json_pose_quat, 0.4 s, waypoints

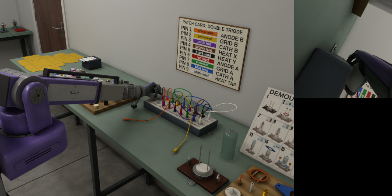R 856 -3 53, 55 -79 -26, 82 57 -1, 0, tips 16 36 105, 19 60 104, 7 33 70, -8 29 65, -17 31 57. Base. Camera -299 -803 708, 70 56 -43, 63 -78 1
{"arm": {"position": [0.856, -0.003, 0.053], "rotation": [0.538, 0.366, 0.704, -0.284], "gripper": 0.000, "thumb": [0.016, 0.036, 0.105], "index": [0.019, 0.060, 0.104], "middle": [0.007, 0.033, 0.070], "ring": [-0.008, 0.029, 0.065], "little": [-0.017, 0.031, 0.057]}, "base": [0.000, 0.000, 0.000]}

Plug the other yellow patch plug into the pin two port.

{"arm": {"position": [0.857, -0.003, 0.053], "rotation": [0.539, 0.367, 0.703, -0.285], "gripper": 0.008, "thumb": [0.017, 0.029, 0.104], "index": [0.017, 0.067, 0.105], "middle": [0.006, 0.035, 0.084], "ring": [-0.009, 0.030, 0.074], "little": [-0.017, 0.031, 0.065]}}
